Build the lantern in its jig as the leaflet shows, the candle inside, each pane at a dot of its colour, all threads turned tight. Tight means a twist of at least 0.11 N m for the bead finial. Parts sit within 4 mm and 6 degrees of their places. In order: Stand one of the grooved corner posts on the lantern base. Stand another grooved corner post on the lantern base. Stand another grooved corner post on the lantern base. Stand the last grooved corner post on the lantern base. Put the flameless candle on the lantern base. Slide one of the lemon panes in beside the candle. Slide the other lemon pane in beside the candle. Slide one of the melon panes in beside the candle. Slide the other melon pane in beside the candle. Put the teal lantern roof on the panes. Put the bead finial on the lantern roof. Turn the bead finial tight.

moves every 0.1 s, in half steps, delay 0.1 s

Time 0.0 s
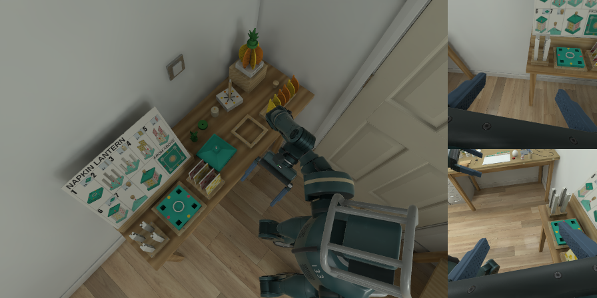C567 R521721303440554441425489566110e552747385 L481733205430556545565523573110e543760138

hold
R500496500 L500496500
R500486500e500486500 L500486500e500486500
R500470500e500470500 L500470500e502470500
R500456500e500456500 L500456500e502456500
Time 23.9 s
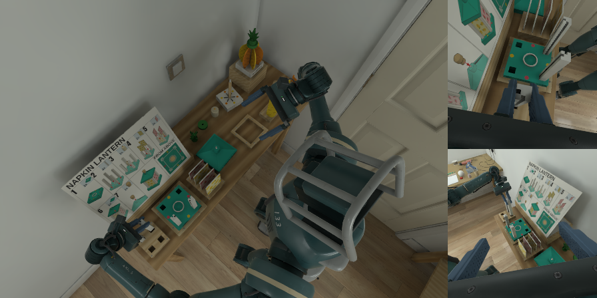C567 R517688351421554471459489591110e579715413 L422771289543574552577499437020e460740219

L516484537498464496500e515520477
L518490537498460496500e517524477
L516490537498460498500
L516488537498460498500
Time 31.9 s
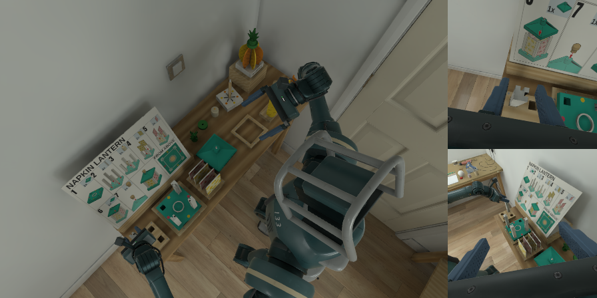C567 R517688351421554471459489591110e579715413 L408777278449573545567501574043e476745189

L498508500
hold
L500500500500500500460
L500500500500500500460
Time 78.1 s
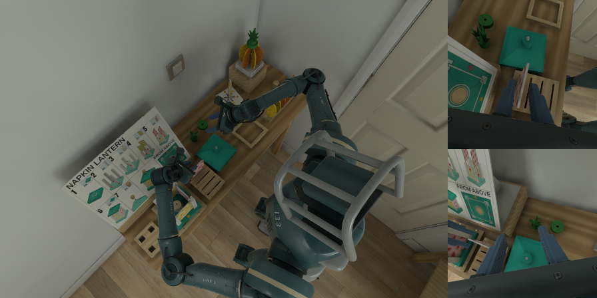C567 R482751382435575514520499598050e582723412 L464775346539581545576500435022e460739248

hold
hold
L506514506
L511530513502500500500
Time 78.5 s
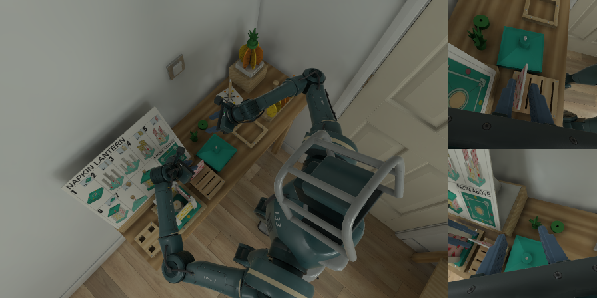C567 R482751382435575514520499598050e582723412 L464775346540581544574500433022e460739249

L513544515
L509546510
L506542506
L504534504
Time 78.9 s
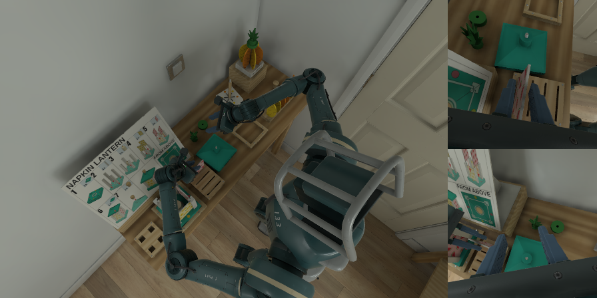C567 R482751382435575514520499598050e582723412 L467784348540580544574500432022e462743251

L502520502
L502508502
hold
L500500500500500500478
hold
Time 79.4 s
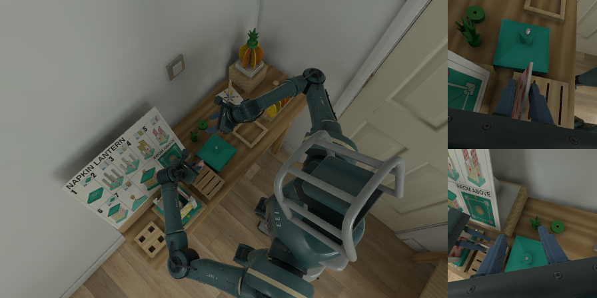C567 R482751382435575514520499598050e582723412 L467788349540580544574500432022e464745252

hold
hold
hold
hold
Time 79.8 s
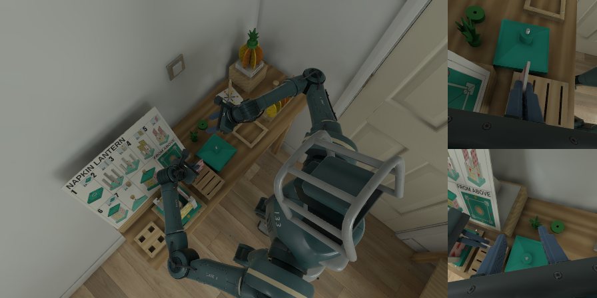C567 R482751382435575514520499598050e582723412 L467788349540580544574500432004e464745251

L498496500
L498476500
L498452500500498500500
L496436496500488500500
L493430490498478500500
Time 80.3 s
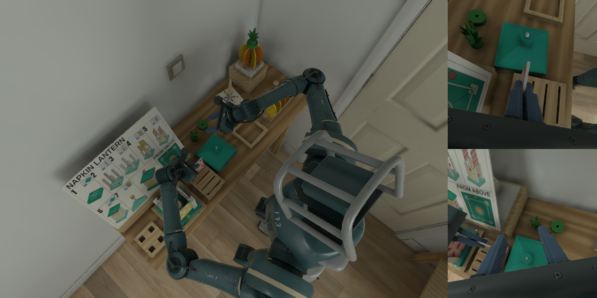C567 R482751382435575514520499598050e582723412 L467783349540580544574500433003e463743251

L489430487498470500500
L487430485498464500500
L487434485498460500500
L487434485500460500500
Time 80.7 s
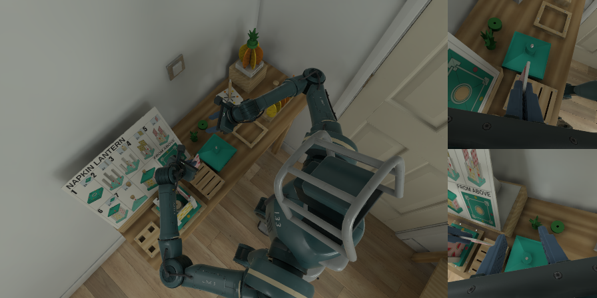C567 R482751382435575514520499598050e582723412 L464769347530581551586500449003e459737245

L485436485500462500500
L485436483498462498500
L483438481498462498500
L483442479498460500500
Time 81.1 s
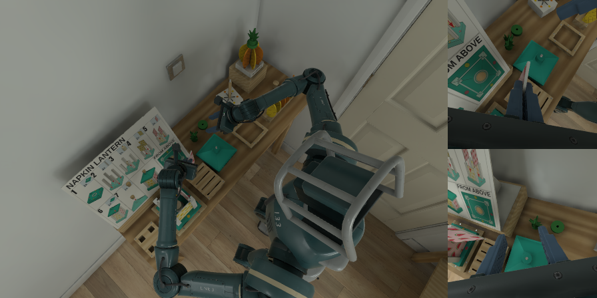C567 R482751382435575514520499598050e582723412 L461755344514581557597500476003e456731239

L479454471498460500500
L474468463498460500500
L468484452498462500500
L465492444498462500500
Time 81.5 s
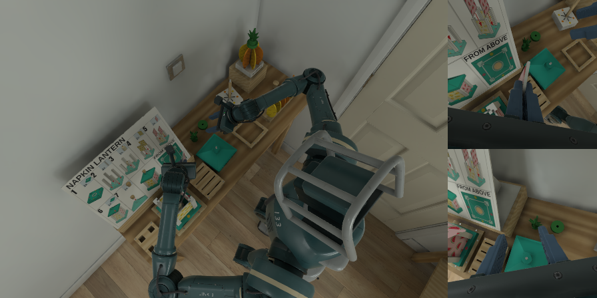C567 R482751382435575514520499598050e582723412 L457745338497581558600500505003e454726234

L463498440498462500500
L461502438498460500500
L461502438498460500500
L461500438498460500500
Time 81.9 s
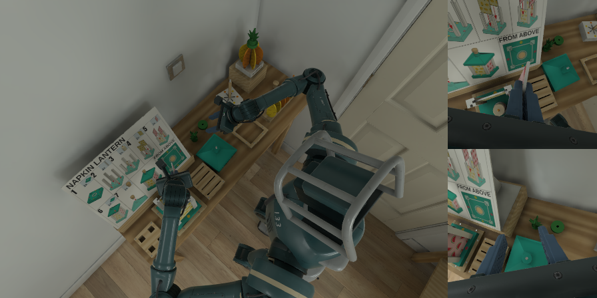C567 R482751382435575514520499598050e582723412 L449744325481582554595501532003e455724224

L461500438498462500500
L463502438498462500500
L463502438498462500500
L467502442498464500500
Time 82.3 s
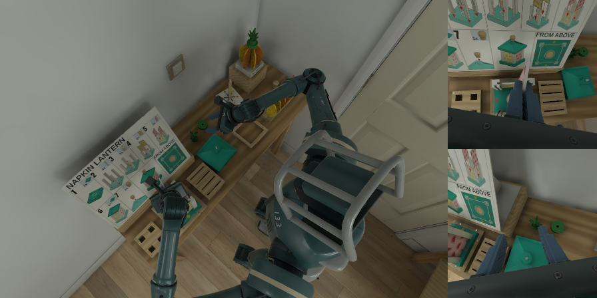C567 R482751382435575514520499598050e582723412 L441744312467582546582501558003e456724215

L476512457498472500500
L483522471498482500500
L493518486
L498506496500498500500
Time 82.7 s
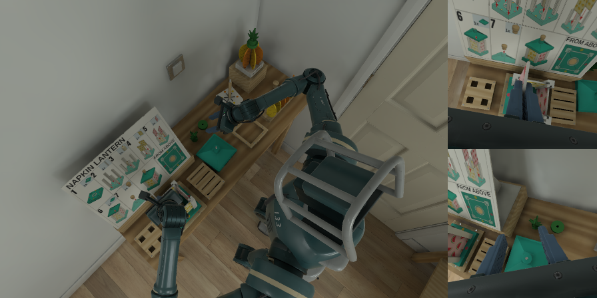C567 R482751382435575514520499598050e582723412 L436746303458582538568501573003e458724210

hold
hold
L498506500500498500500
L498512500
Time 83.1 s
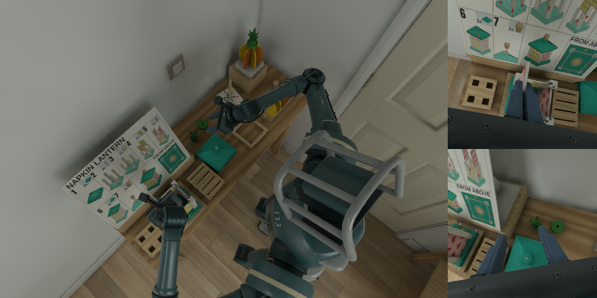C567 R482751382435575514520499598050e582723412 L436747302457582537567502574003e458724209

L496512502
L496506502
L500504500502500502500
L504508496504500504500
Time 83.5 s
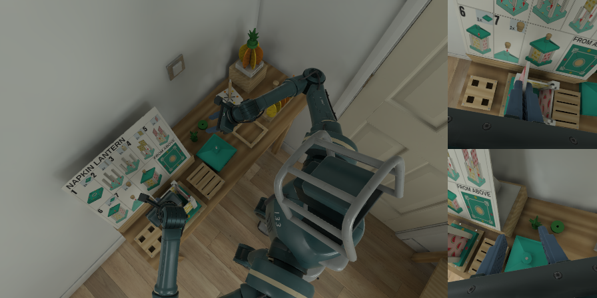C567 R482751382435575514520499598050e582723412 L435749302457582537567502575003e458725209

L506512494506500506500
L506514494
hold
hold
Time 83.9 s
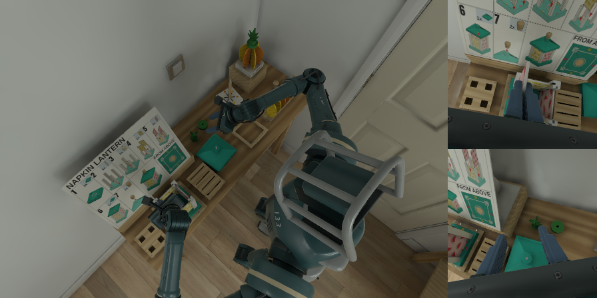C567 R482751381435575514520499598050e582723412 L436751301454580539567502575003e459727207

hold
L500516500
L500536500502500502500e506508490
L498562500
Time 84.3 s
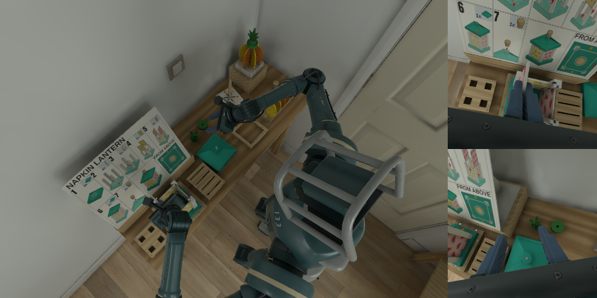C567 R482751382435575514520499598050e582723412 L436754301454580539567502575003e459727206

L498578500
L500590500
L500588500
L500574500
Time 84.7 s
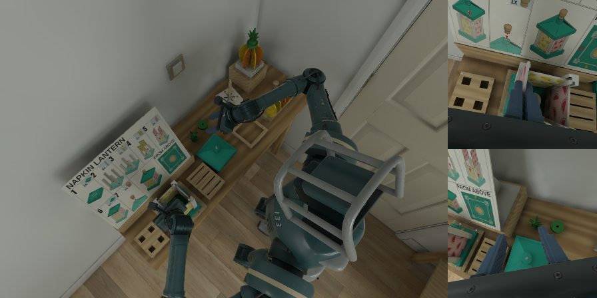C567 R482751382435575514520499598050e582723412 L436770301453579540567502575003e462733204

L500556500
L500534500
L502520500500500498500
L500508500
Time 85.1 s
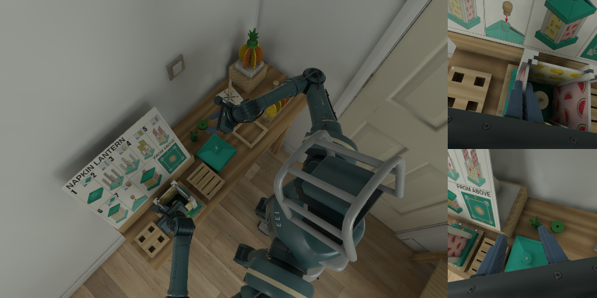C567 R482751382435575514520499598050e582723412 L436781301453579540567502574003e464738204

hold
hold
R508524496500496498504 L500500498500500500519
R516550491500490498500 L500496498
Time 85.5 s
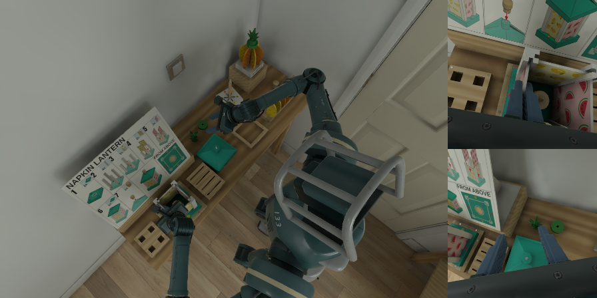C567 R482752382435575514520499598050e582723412 L436782301454579540567501574003e464738204

R529580487500484496500 L500476500
R535596484498480494500 L498452498
R537604482498478494500 L485434489500500502500
R535600484498478494500 L467430474e493454478
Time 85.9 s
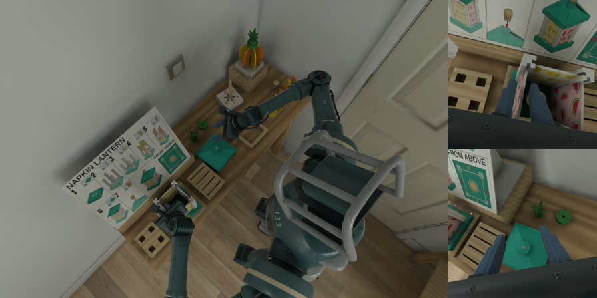C567 R489769379437577506508499600054e588725411 L435775301454579540567501574022e464737204

R531582488500482496500 L444444457502500502500e504456460
R520558491500488496500 L425460442502500502500
R512530495500494498500 L415468434502500502500
R504512496 L413470434502500504500
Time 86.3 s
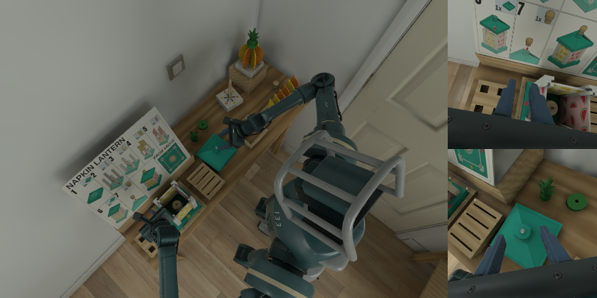C567 R494784376439579499496499600054e594728410 L423764291453578540567502575022e465729196

L415470434502500504500
L413470434502500504500
L413470434504500504500
L415470434
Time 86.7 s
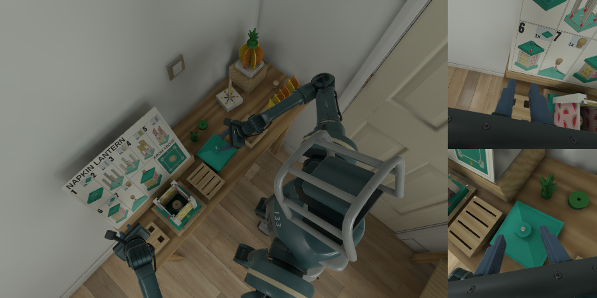C567 R494785376439579498496499600054e594728410 L405758277451577542567502574022e468724189

L417470434502500502500
L421470438502500504500
L434478451
L454484464
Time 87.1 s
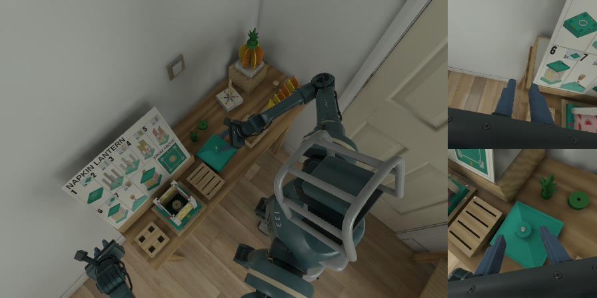C567 R494785376439579498496499600054e594728410 L389752263450575544567502574022e469721187

L477492483
L492496494
hold
L500500500
R498502500
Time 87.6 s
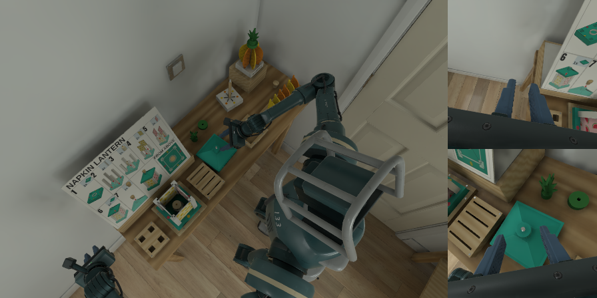C567 R494785376439579498496499600054e594728410 L384750260450575544567502574022e469721187

R488520499
R478540499
R474552499
R476554499e470528495
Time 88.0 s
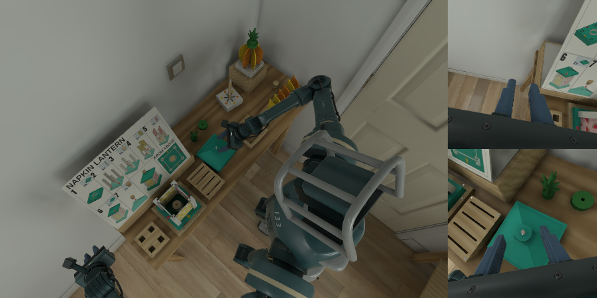C567 R491790376439579498496499600054e592731409 L384750260450575543567502574022e469721187

R480550499 Le500492498
R484542499
R492526500
R498510500
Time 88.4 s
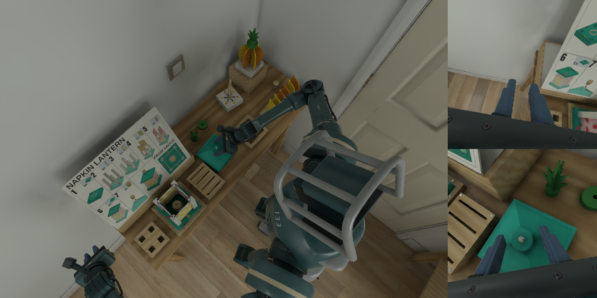C567 R488800376439579498496499600054e587736408 L384750260450575543567502574022e469720187

hold
hold
R500498500500500498460
R500500500500500498460
R500500500500500500460
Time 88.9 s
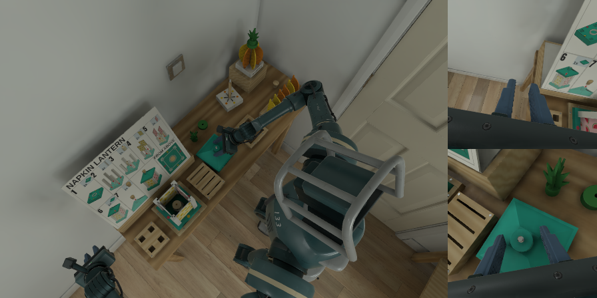C567 R488800376439579498496499600053e586737408 L384750260450575543567502574022e469720187

R500500500500500500460
R500500500500500500465
hold
R500496500
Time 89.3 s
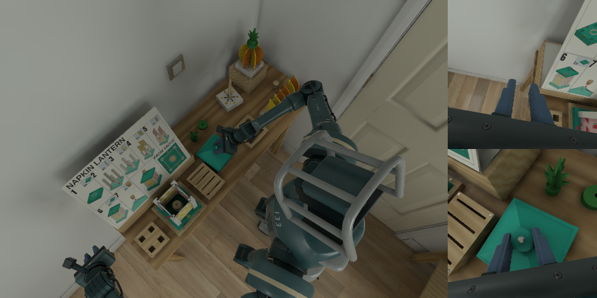C567 R487800375439579498496499600031e586737408 L384750260450575543567502574022e469720187

R500476500
R502450498
R505424486
R509406474
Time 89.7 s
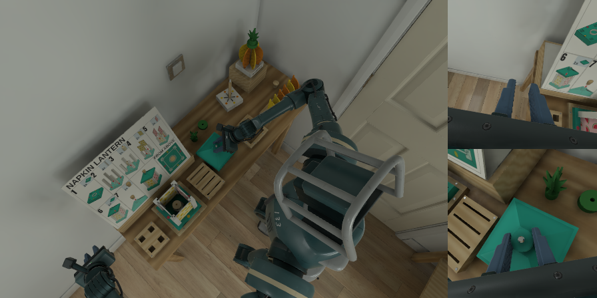C567 R488794375439580498496499600031e586735408 L384750260450575543567502574022e469720187

R512398465500502500500
R514398461
R514398459500502500500
R512398457500502500500e468476506
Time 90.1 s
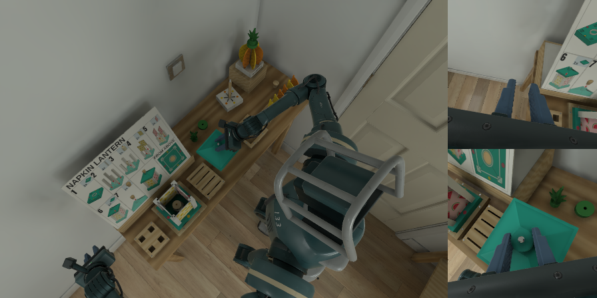C567 R490773368439580499497499600031e586730410 L384750260450575543567502574022e469720187

R503408444500502500500e440482503
R487420431502504500500e406494497
R464450418e377512484
R444478413500502502500e364520463
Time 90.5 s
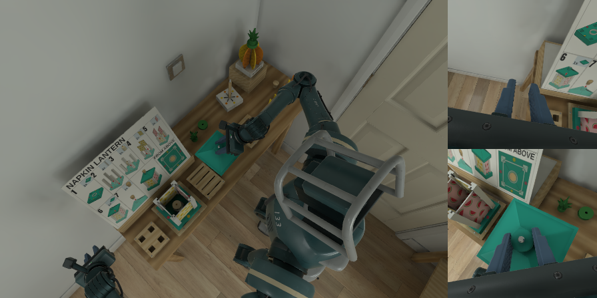C567 R489755356439580501500498600031e574727411 L384750260450575543567502574022e469720187

R426494418498502500500e368518453
R416496426
R411498437500502500500 L500500500
R412498448500502502500
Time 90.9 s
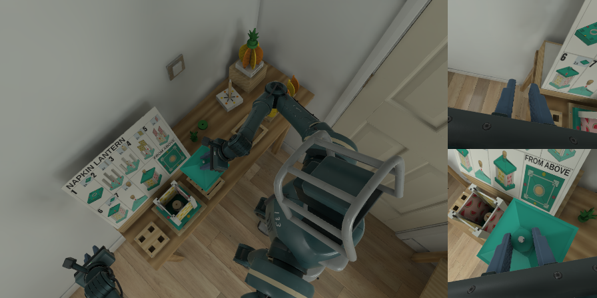C567 R473754339440580501501499600031e547730401 L384750260450575543567502574022e469720187

R428498460500502502500
R447498473500502502500
R473498487
R490498496
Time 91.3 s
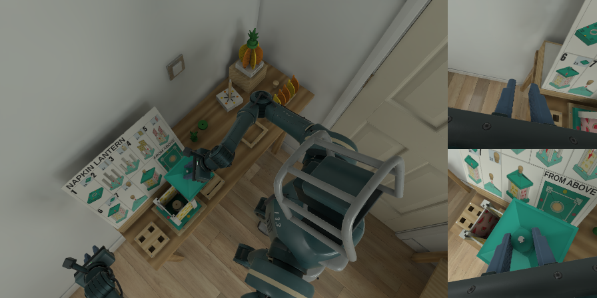C567 R460754331439579503503498600031e532730391 L384750260450575543567502574022e469720187

hold
hold
R489502481
R474504461
R459504438
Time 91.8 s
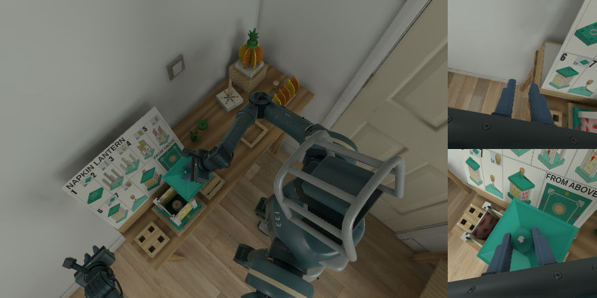C567 R459754330439579503503499600031e531730390 L384750260450575543567502574022e469720187

R452506426498500500500
R452508424
R455510432
R472518457500500502500
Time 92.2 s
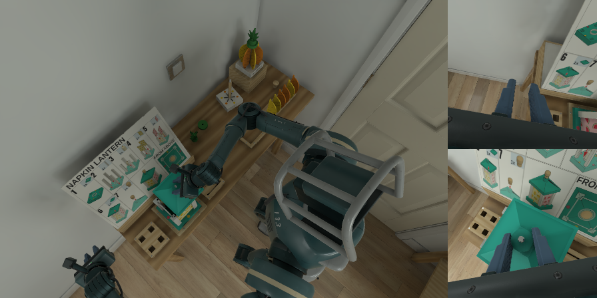C567 R449756316440580502503499600031e520730377 L384750260450575543567502574022e469720187

R489526481
R498528498
R500522502
R500516502
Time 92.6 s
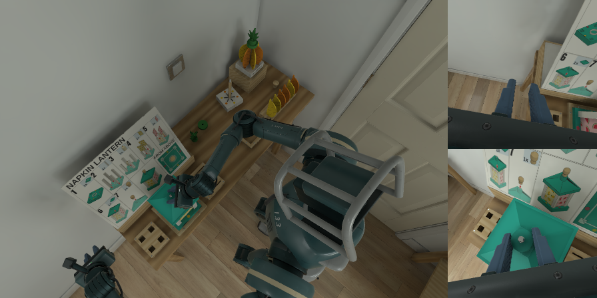C567 R445760310439579502503499600031e517732371 L384750260450575543567502574022e469720187

R500514500
R500510500
hold
hold
